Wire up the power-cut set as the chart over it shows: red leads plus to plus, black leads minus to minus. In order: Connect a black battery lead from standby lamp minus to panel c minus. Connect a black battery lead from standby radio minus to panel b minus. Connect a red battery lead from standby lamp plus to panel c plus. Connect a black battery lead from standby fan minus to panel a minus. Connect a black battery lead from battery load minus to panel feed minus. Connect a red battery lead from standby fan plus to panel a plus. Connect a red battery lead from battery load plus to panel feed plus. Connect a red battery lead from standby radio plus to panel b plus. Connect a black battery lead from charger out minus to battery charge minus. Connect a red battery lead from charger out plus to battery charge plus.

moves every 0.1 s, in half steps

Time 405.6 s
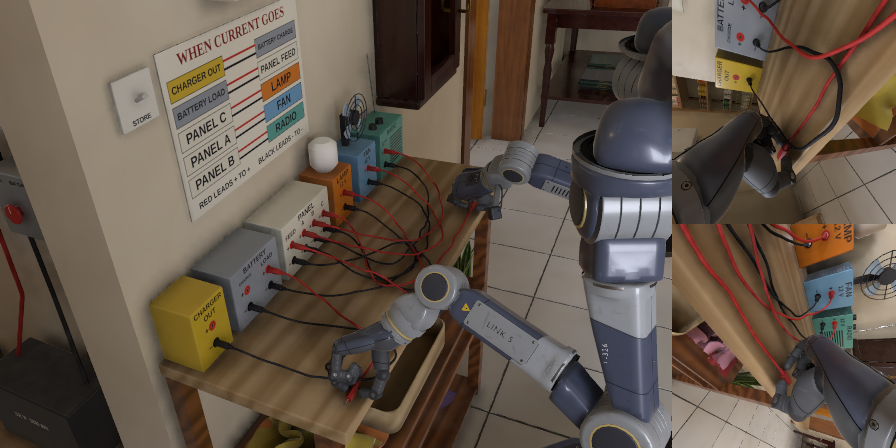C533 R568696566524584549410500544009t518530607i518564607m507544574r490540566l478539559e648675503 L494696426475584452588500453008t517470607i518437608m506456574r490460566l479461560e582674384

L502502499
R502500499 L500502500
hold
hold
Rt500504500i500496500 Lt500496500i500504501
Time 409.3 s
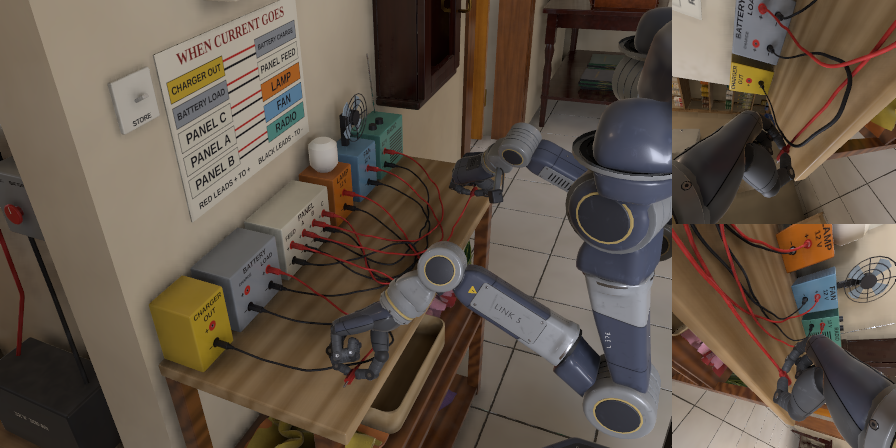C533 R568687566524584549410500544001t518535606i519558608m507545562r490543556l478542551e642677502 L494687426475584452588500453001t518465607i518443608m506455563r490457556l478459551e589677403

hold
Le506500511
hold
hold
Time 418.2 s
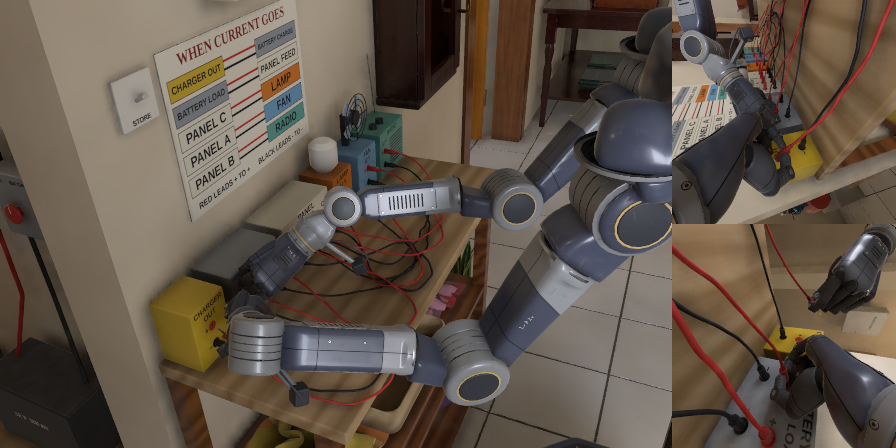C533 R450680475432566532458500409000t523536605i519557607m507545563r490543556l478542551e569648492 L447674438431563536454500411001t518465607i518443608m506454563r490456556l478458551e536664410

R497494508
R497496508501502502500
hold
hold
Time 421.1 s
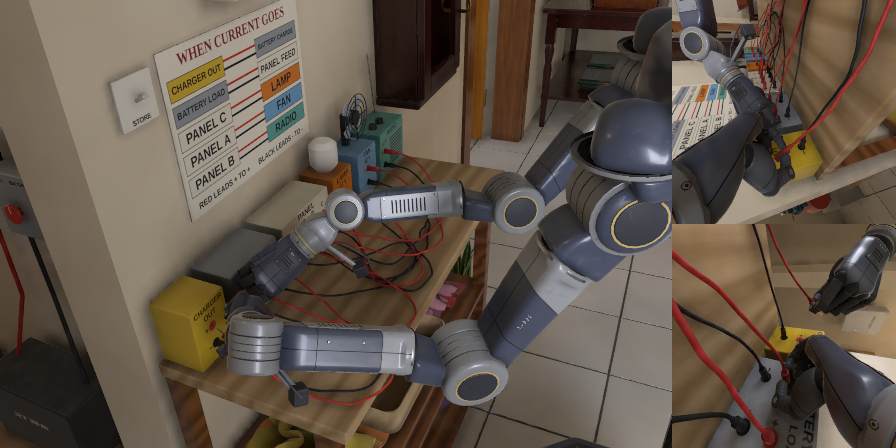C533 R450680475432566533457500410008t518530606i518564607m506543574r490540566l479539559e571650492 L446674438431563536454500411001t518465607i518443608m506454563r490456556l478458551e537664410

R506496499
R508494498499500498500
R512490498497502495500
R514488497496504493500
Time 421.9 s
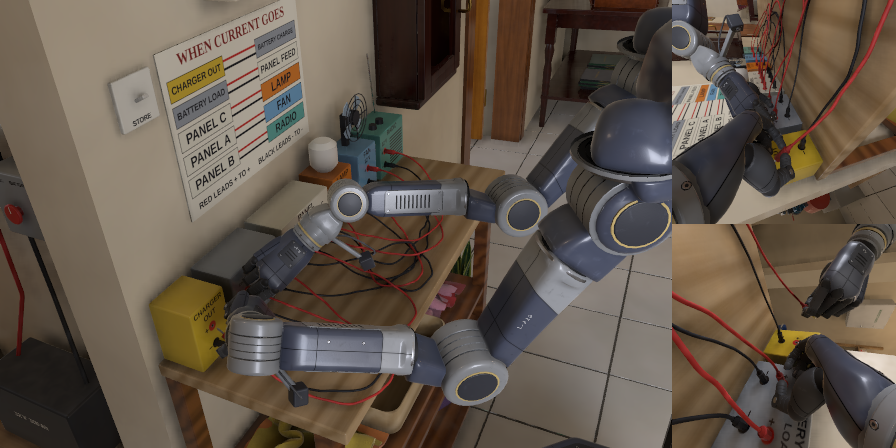C533 R454677473437571532454500411008t518530606i518564607m506543574r490540566l479539559e572651491 L446674438431563536454500411001t518465607i518443608m506454563r490456556l478458551e537664410

R506496499
hold
R503498501
hold
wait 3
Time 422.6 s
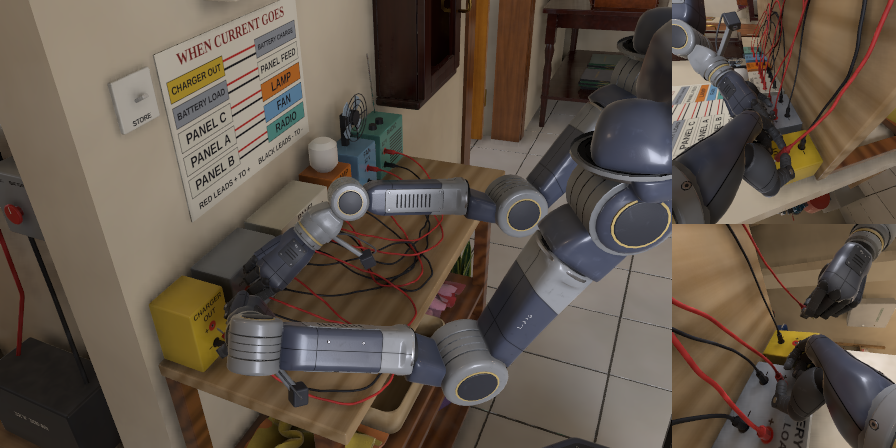C533 R455677473438572532454500411008t518530606i518564607m506543574r490540566l479539559e572651490 L446674438431563536454500411001t518465607i518443608m506454563r490456556l478458551e537664410

R501502502503502505500
R499506503506502511500
R501508502505500509500e508508494
R503506501
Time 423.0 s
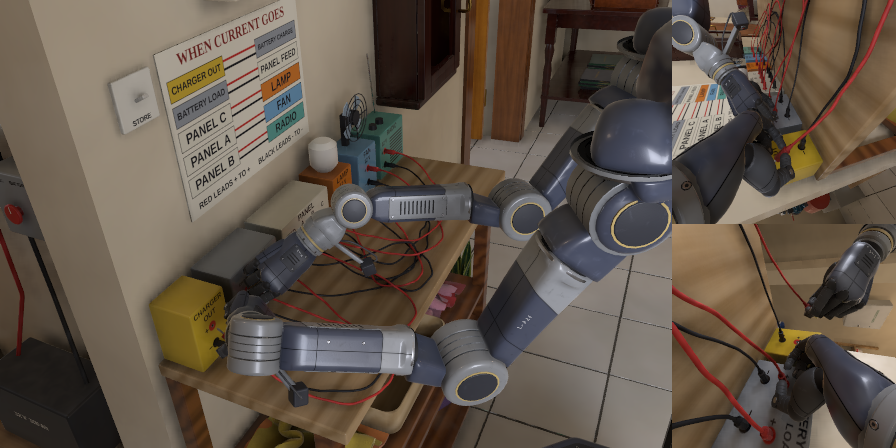C533 R454678473435568535453500412008t518530606i518564607m506543574r490540566l479539559e573652490 L446674438431563536454500411001t518465607i518443608m506454563r490456556l478458551e537664410

R503504501
R503504501
R503502501
R503500501
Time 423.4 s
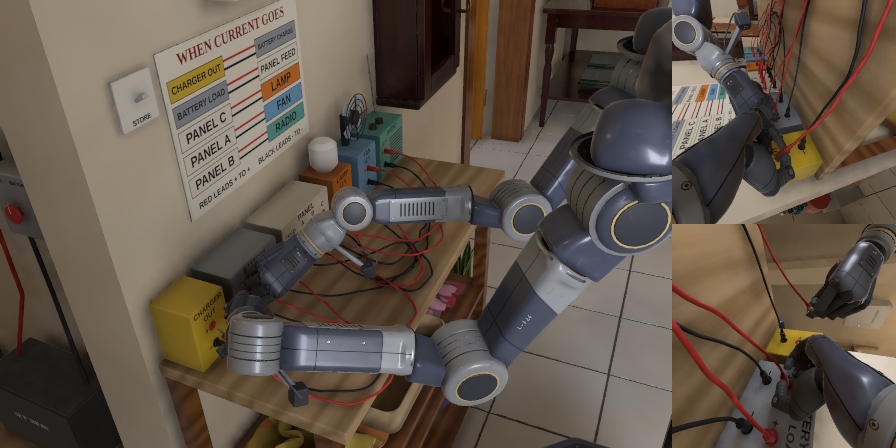C533 R454680473435568535453500412008t518530606i518564607m506543574r490540566l479539559e573652490 L446674438431563536454500411001t518465607i518443608m506454563r490456556l478458551e537664410

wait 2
Rt499504500i500496501
Rt500505500
Ri501495500
Ri501494500
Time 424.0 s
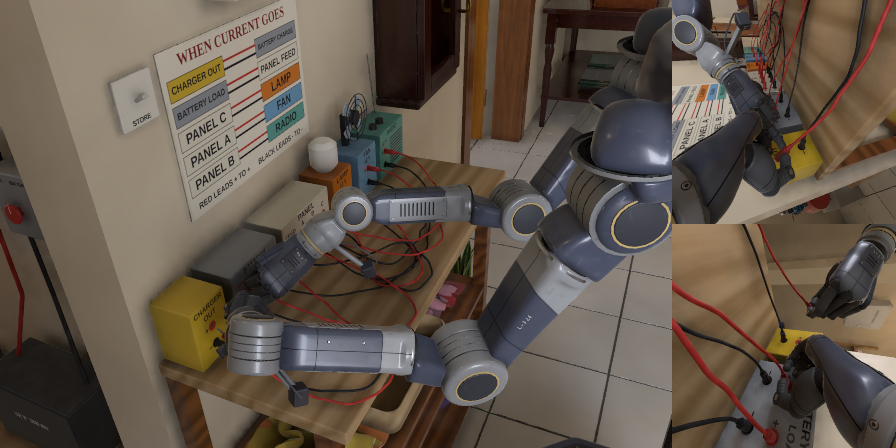C533 R454680473435568535453500412002t518534606i518560608m506543574r490540566l479539559e573652490 L446674438431563536454500411001t518465607i518443608m506454563r490456556l478458551e537664410

Rt500499500
Rt500496500i500497500
Rt500506496i501494496m500500499r500500499l500500499
Rt502514492i503488491m500500497r500500497l500500498
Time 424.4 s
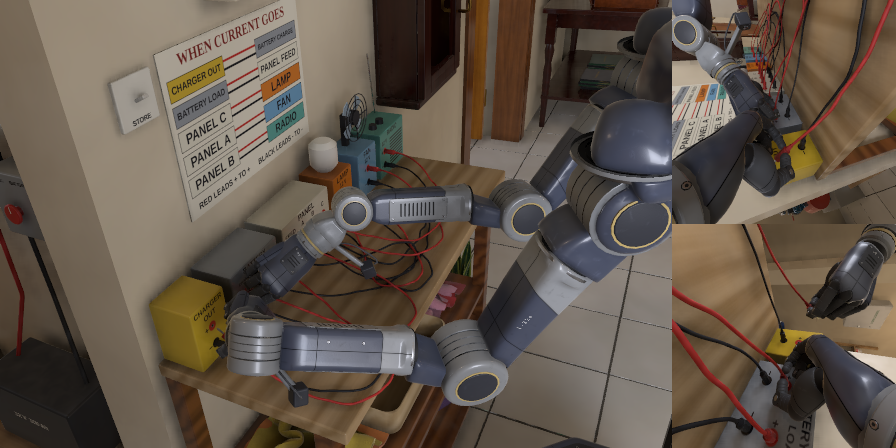C533 R454679473435568535453500412002t518533606i519556608m506543574r490540566l479539559e573652490 L446674438431563536454500411001t518465607i518443608m506454563r490456556l478458551e537664410

Rt502520489i504483487l501500497
Rt502515492i504486490m500500497r500500497
Rt501511494i502489493m500500497r500500497l501501497
Rt501508495i502492494m500500497r500500497
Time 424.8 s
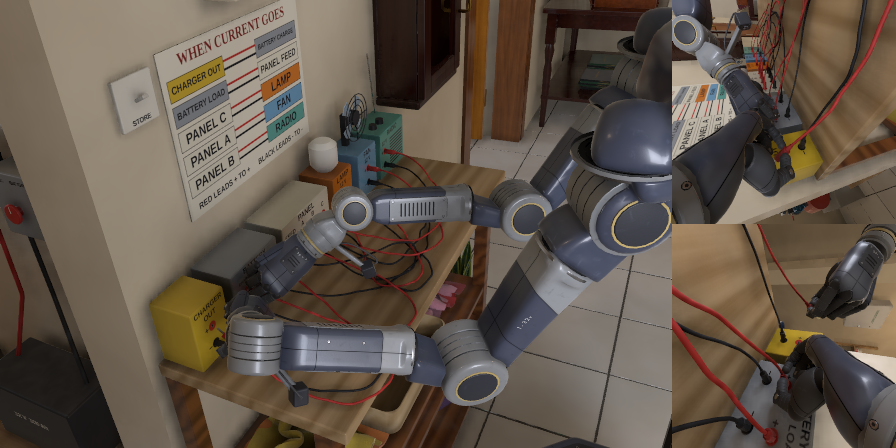C533 R454679473435568535453500412001t518534607i518556608m506543570r490540562l479539556e573652490 L447674438431563536454500411001t518465607i518443608m506454563r490456556l478458551e537664410

R501498502t500508495m500500497r500500497l500500498
R495496507i502492495m500500497r500500497l500500498
R491494514499498498500
R486494516t500510495i502490494m500500497r500501498l500501498
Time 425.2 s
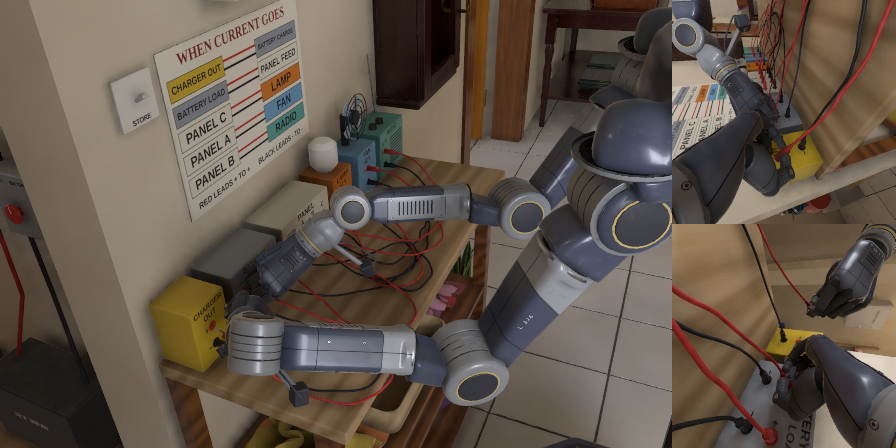C533 R453679474435568534454500411001t519534606i519557607m506543566r491540559l479540553e572651490 L447674438431563536454500411001t518465607i518443608m506454563r490456556l478458551e537664410

R482496518t500512494i502488493
R484498517t500513493i501486492m500501498
R484498517t500515491i501484490r499501499l500501499
R489500517t501517490i504483489m500501499
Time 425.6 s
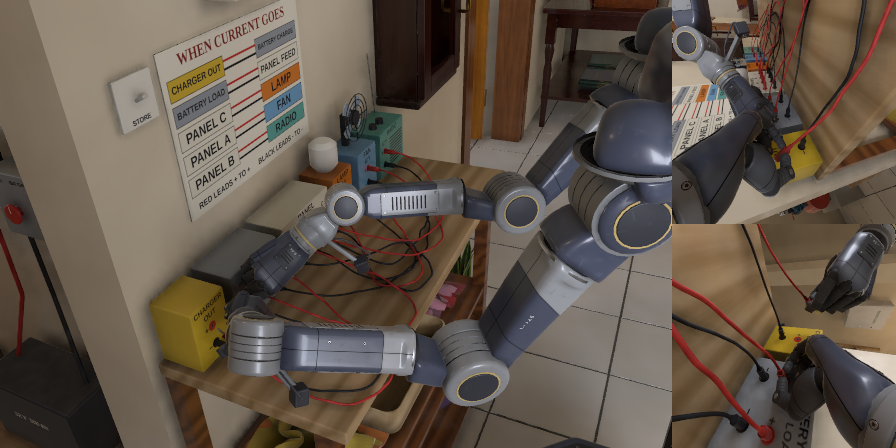C533 R451679475435569533454500411001t519534606i519557607m506544564r490541557l479541552e570649491 L447674438431563536454500411001t518465607i518443608m506454563r490456556l478458551e536664410

R490500516t501518490r499501499l500501499
Ri503482489r500501499
Rr500502499
R498502510
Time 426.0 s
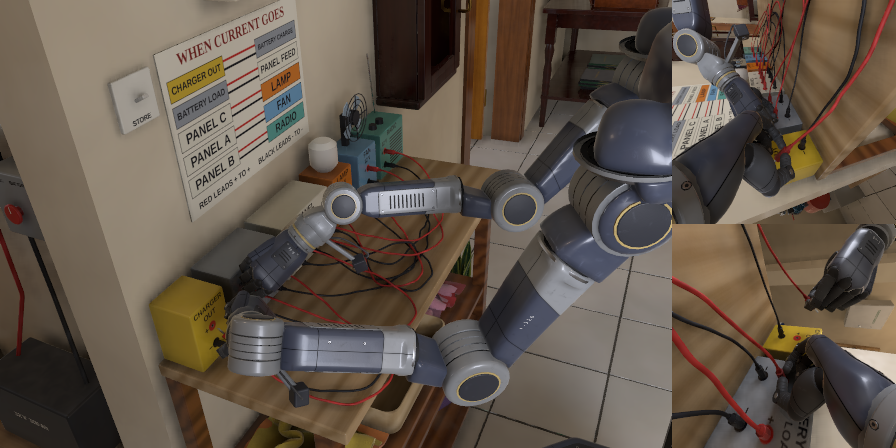C533 R450678475435569533454500411001t519535606i519557607m506545563r490542556l478542551e569648491 L447674438431563536454500411001t518465607i518443608m506454563r490456556l478458551e536664410

R503504505
hold
hold
hold
Rt501514493i503486492
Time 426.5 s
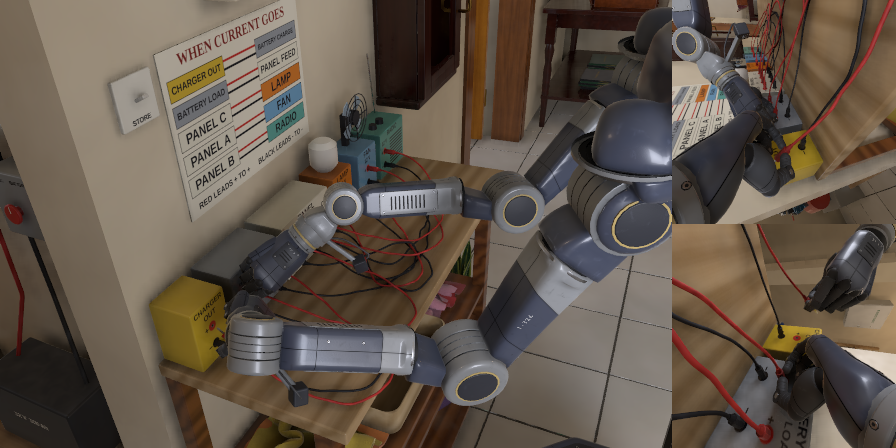C533 R451678475435568534454500411001t519535606i519557607m506545563r490543556l478542551e570649491 L447674438431563536454500411001t518465607i518443608m506454563r490456556l478458551e536664410

Rt500505498i501495498
R501504506t500499500i500501500
Rt500497500i500502500
Rt500496500i499504500
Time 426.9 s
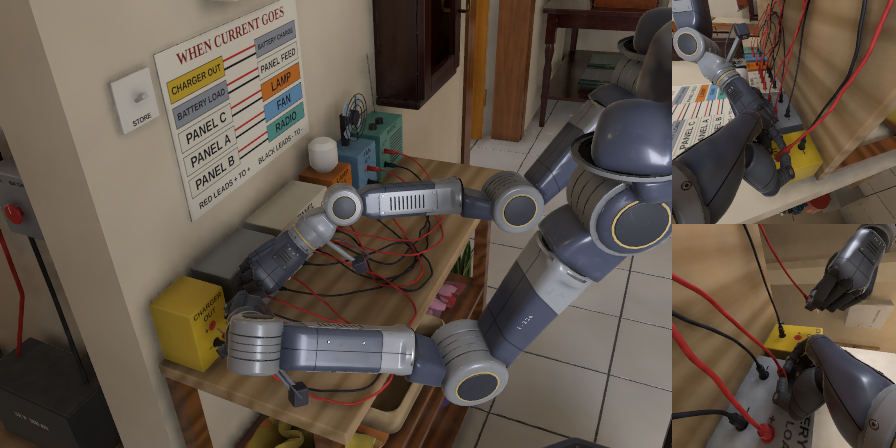C533 R450679476435568534454500411004t519533606i518559607m506545563r490543556l478542551e570649491 L446674438431563536454500411001t518465607i518443608m506454563r490456556l478458551e536664410

R504500503t500495501i499504500
Rt500498500
hold
Ri500502500m500499504r500499502l500499501
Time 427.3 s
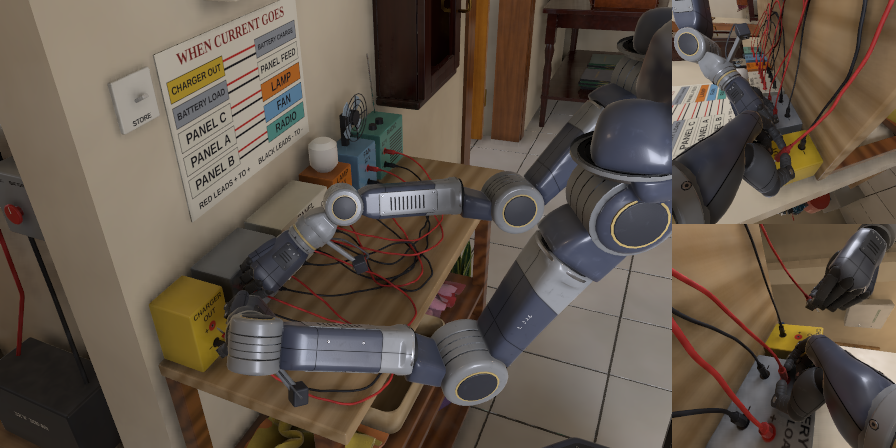C533 R451679476435568534454500411008t518530606i518562607m506545563r490543556l478542551e570649491 L447674438431563536454500411001t518465607i518443608m506454563r490456556l478458551e537665410

Rm500500506r500498506l501498505
Rt499500500m500500506r500499504l500499504
R504498500m500500506r500497504l500499503
Rm500499505r500498504l500500502
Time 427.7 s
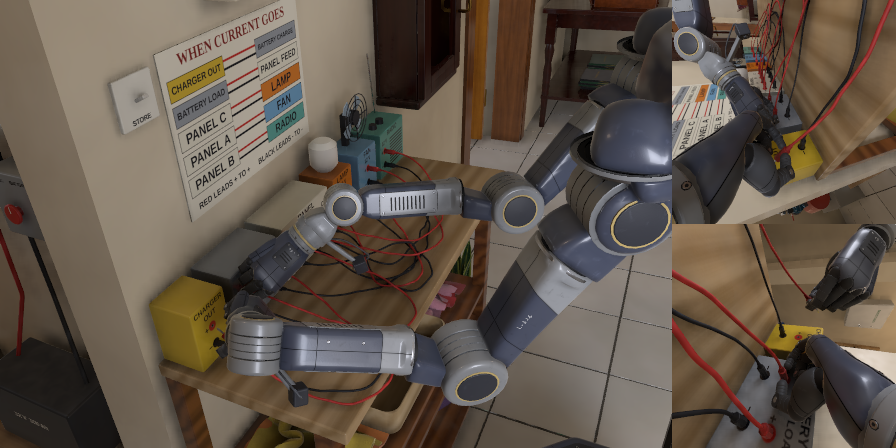C533 R451679476435568534454500411008t518531606i518564607m506544571r490540561l478540555e570649491 L446674438431563536454500411001t518465607i518443608m506454563r490456556l478458551e537665410

R505498497
Rm500500502l501500502
Rr500500502
R504498500r500501501l500500502
Rr500501501
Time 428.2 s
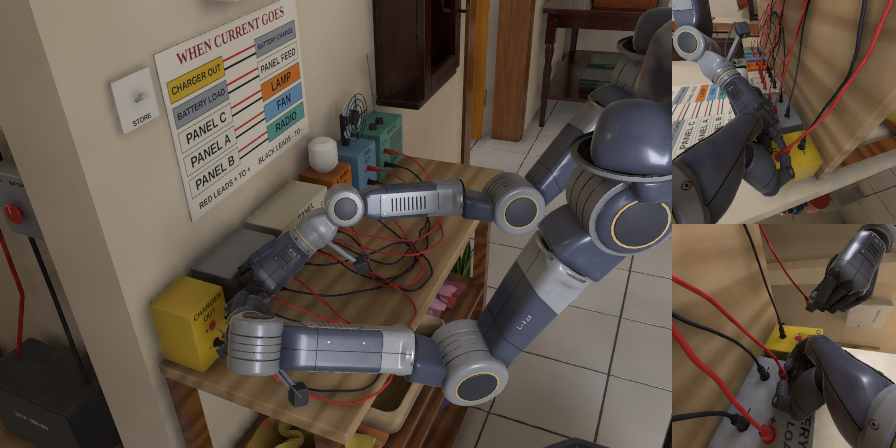C533 R451679475435568534454500411008t518531606i518564607m506544574r490540565l478540558e570649491 L446674438431563536454500411001t518465607i518443608m506454563r490456556l478458551e537664410

R505496497r500501501l500500502
R507494496
R512492496499500498500
R515490494497500495500
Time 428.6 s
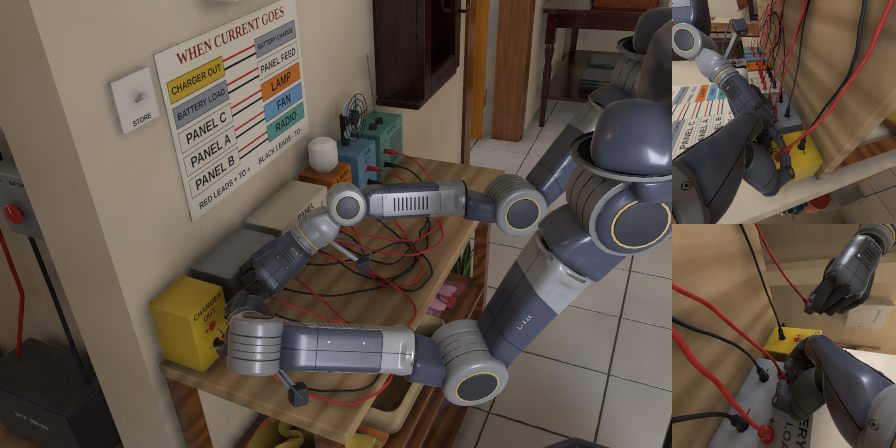C533 R452678474436569534454500411008t518531606i518564607m506544574r490540566l478540560e571650490 L446674438431563536454500411001t518465607i518443608m506454563r490456556l478458551e537664410

R517490493497500495500
R513492495496500497500
R510494497498500496500
hold
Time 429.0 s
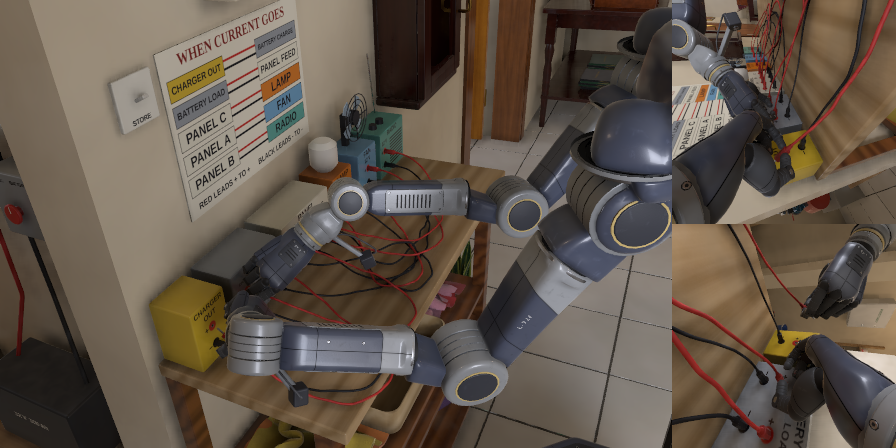C533 R455677473438572532454500411008t518531606i518564607m506544574r490540566l478540560e572651490 L446674438431563536454500411001t518465607i518443608m506454563r490456556l478458551e537664410

hold
hold
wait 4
R500502504501500506500
R498504505504500512500
